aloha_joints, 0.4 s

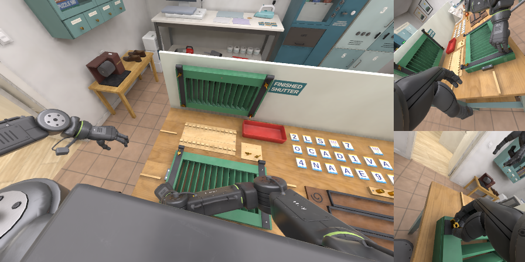R joints 37 2 -107 111 4 -74 57, 181 171 64, 0 0 -100, 50 87 0, 7, tips 11 28 104, 21 48 105, 5 47 106, -8 36 47, -19 35 43. L joints 80 110 -103 120 118 -48 -67, 303 395 211, 0 0 -100, -51 86 0, 53, tips 13 -6 104, 20 -72 105, 6 -72 105, -8 -34 55, -18 -33 50. Torso joints 829. Base. Camera 122 19 688, 56 13 -82, 22 -98 0
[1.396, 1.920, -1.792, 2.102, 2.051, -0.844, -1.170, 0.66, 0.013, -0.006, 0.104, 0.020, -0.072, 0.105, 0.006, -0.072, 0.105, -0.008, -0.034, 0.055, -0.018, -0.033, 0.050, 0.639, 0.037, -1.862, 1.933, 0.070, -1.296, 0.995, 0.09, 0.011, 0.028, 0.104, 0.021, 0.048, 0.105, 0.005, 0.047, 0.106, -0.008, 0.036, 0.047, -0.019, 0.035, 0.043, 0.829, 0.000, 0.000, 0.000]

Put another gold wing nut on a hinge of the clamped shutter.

[1.396, 1.922, -1.791, 2.104, 2.050, -0.844, -1.169, 0.66, 0.013, -0.006, 0.104, 0.020, -0.072, 0.105, 0.006, -0.072, 0.105, -0.008, -0.034, 0.055, -0.017, -0.033, 0.049, 0.634, 0.027, -1.857, 1.947, 0.058, -1.338, 1.019, 0.00, 0.013, 0.037, 0.102, 0.019, 0.042, 0.104, 0.005, 0.041, 0.103, -0.008, 0.037, 0.047, -0.019, 0.035, 0.043, 0.829, 0.000, 0.000, 0.000]
